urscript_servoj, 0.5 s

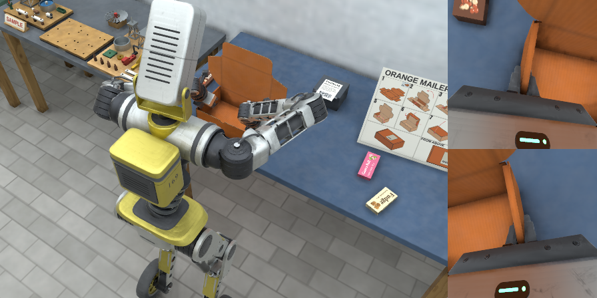R joints 92 22 -125 105 45 -61 108, 478 -90 27, 52 -3 -85, -7 -100 0, 9. L joints 45 40 -65 106 29 -74 57, 501 154 31, 54 -4 -84, -8 -100 0, 9. Torso joints 415. Base. Camera -628 -592 1285, 56 34 -75, 51 -86 -1
servoj([1.6001, 0.3843, -2.1844, 1.8344, 0.7880, -1.0662, 1.8920]) # right
rq_move(234) # right
servoj([0.7808, 0.6926, -1.1347, 1.8538, 0.5108, -1.2891, 0.9947]) # left
rq_move(234) # left
set_torso([0.415])
set_base([0.000, 0.000, 0.0000])

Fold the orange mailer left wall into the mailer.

servoj([1.5919, 0.3830, -2.1909, 1.8306, 0.7697, -1.0668, 1.9015]) # right
rq_move(245) # right
servoj([0.7564, 0.6861, -1.1491, 1.8038, 0.5026, -1.2317, 0.9778]) # left
rq_move(239) # left
set_torso([0.413])
set_base([0.000, 0.000, -0.0002])
